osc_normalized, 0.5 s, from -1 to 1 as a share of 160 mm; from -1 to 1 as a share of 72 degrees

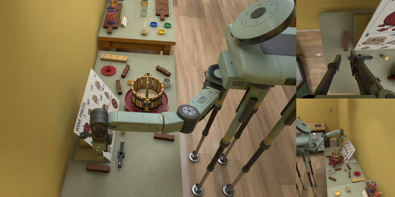R 772 372 185, 3 0 -100, -4 -100 0, 26. Base. Camera 611 920 1180, -3 -67 -74, -100 -3 6

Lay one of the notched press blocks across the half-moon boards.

[-0.008, -0.010, -0.490, 0.000, 0.000, 0.000, 0.31, 0.000, 0.000, 0.000]
